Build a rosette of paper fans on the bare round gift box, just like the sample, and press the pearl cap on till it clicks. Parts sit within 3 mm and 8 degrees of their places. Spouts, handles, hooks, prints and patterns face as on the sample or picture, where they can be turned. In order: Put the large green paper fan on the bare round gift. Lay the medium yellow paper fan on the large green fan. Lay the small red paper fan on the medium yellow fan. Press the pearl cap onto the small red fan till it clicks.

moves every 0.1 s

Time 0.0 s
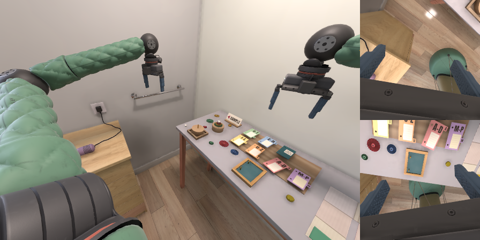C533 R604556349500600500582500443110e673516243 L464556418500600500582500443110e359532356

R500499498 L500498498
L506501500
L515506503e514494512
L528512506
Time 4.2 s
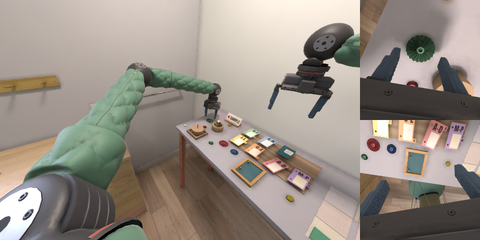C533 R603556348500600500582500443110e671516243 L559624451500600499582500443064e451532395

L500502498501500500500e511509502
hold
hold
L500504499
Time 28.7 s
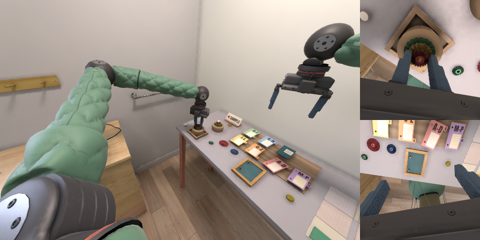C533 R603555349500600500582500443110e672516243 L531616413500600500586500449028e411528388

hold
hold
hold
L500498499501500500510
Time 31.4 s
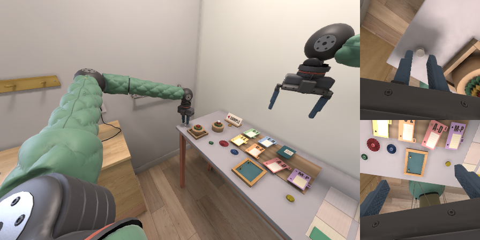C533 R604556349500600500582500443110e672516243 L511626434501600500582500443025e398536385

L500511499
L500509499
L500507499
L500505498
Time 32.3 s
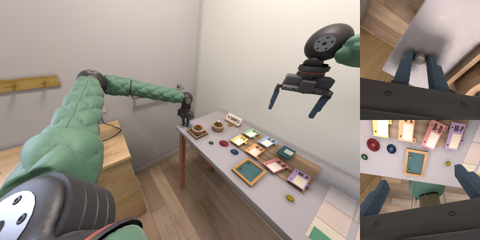C533 R604556349500600500582500443110e672516243 L511632434501600500582500443025e399537385

hold
hold
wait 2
L500491499
L500483499
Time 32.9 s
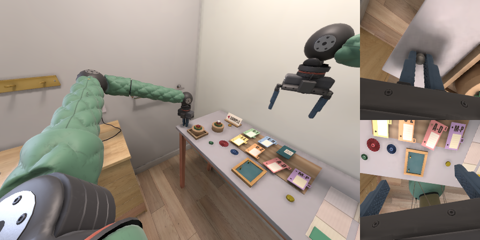C533 R604556349500600500582500443110e672516243 L511631434501600500582500443014e399537385

L500473498
L501466498e505489500
L504459495
L509457489
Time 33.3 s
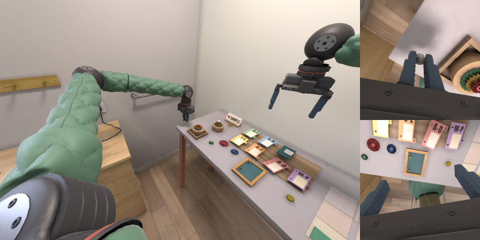C533 R604555349500600500582500443110e672516243 L511618433501600500582500443014e398533383

L520466478
L529480468e525488508
L532491465e528489509
L530496467e527492509
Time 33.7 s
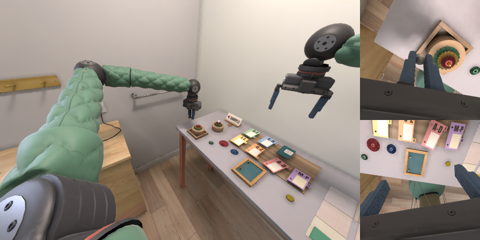C533 R604556349500600500582500443110e672516243 L521609423500600500582500443014e403527385

L525499472
L520500477
L514504484
L508506490
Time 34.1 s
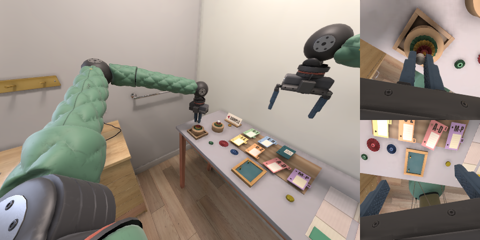C533 R603556349500600500582500443110e672516244 L530610414500600500582500443014e409526387

L504504494
hold
hold
hold
L500499499
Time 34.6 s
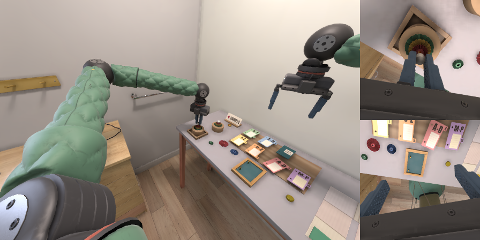C533 R603556349500600500582500443110e672516243 L531612412501600500582500443014e409527387

L500501499
L500502499
L500503499
L500503499
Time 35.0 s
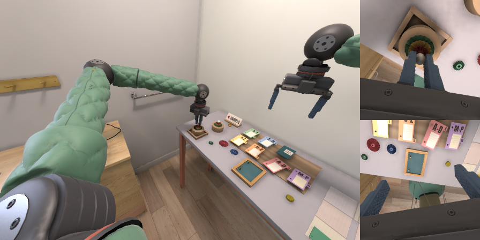C533 R603556349500600500582500443110e672516243 L531613413501600500582500443014e410527387

L500504498
L500504498
L500504498
L500503499
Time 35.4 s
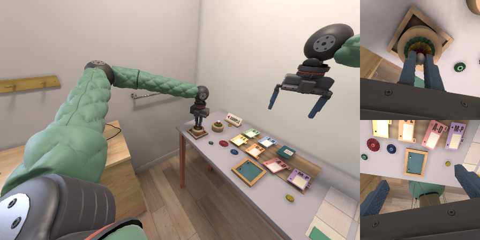C533 R603556349500600500582500443110e672516243 L531615412501600500582500443014e410528388

hold
L500498499
hold
hold
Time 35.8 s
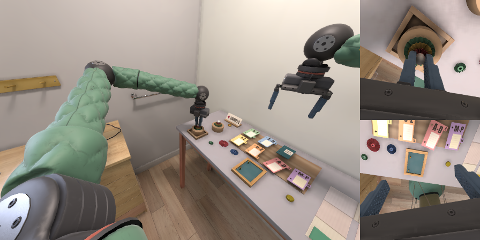C533 R603556349500600500582500443110e672516243 L531615412500600500582500443014e410529388

hold
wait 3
L500497499
L500495499
hold
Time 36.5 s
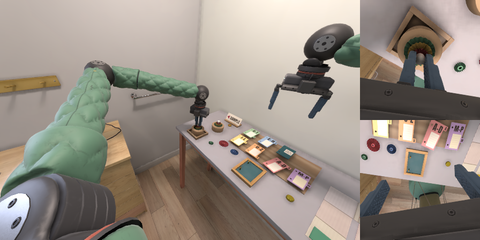C533 R603556349500600500582500443110e672516243 L531614413501600500582500443014e410528387

hold
hold
L501499498
L501501498500500500514
hold
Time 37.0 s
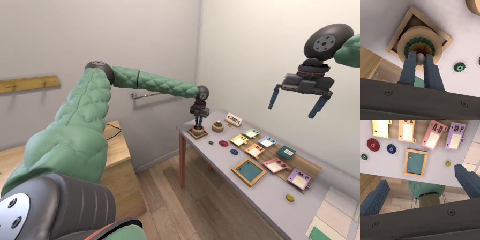C533 R603556349500600500582500443110e672516243 L531615412501600500582500443014e410529388

hold
hold
hold
L500498499
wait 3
L500489498
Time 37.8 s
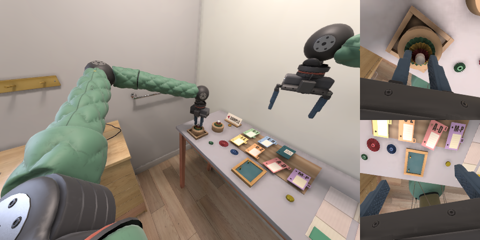C533 R603556349500600500582500443110e672516243 L531615412501600500582500443028e410529388

L499480498500500501530
L497469495
L496464492500500500540e499490497
L494463489500500500522e495487495
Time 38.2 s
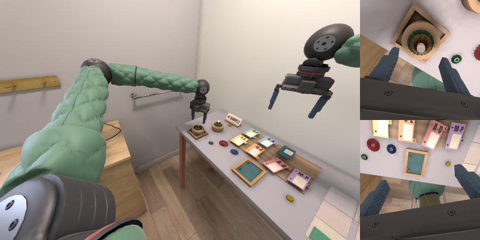C533 R603556349500600500582500443110e672516243 L530604411500600500582500443076e407525386

L492469487500500500500
L492475487
L493482490
L497490494
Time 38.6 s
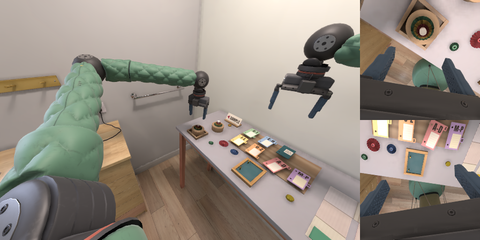C533 R603556349500600500582500443110e672516244 L527594407500600500582500443079e403522384

hold
hold
L500498498
hold
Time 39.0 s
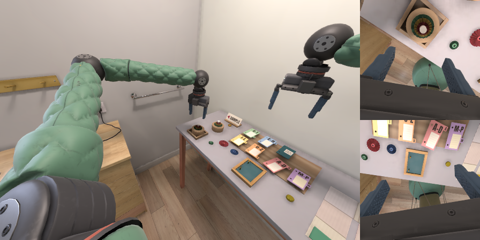C533 R603556349500600500582500443110e672516243 L526594406500600500582500443079e403522383

hold
L500498498
L500498498
hold
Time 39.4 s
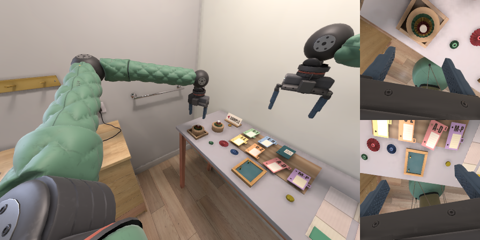C533 R603556349500600500582500443110e672516243 L526594406500600500582500443079e403522383

hold
hold
hold
hold
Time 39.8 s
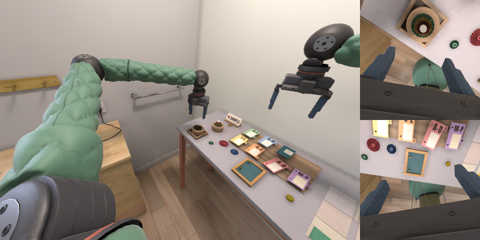C533 R603556349500600500582500443110e672516243 L526594406500600500582500443079e403522383

done
